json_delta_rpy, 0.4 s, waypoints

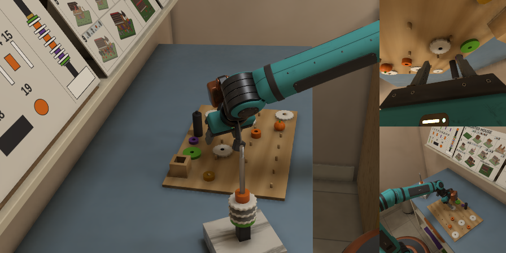R 616 -42 881, 32 -48 -82, 84 55 0, 65. Camera 423 1002 1564, 22 -83 -52, -97 -22 -7

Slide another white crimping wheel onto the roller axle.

{"arm": {"position": {"x": 0.2, "y": -0.8, "z": -34.1}, "rotation": {"roll": 0.1, "pitch": 0.2, "yaw": -0.4}}}
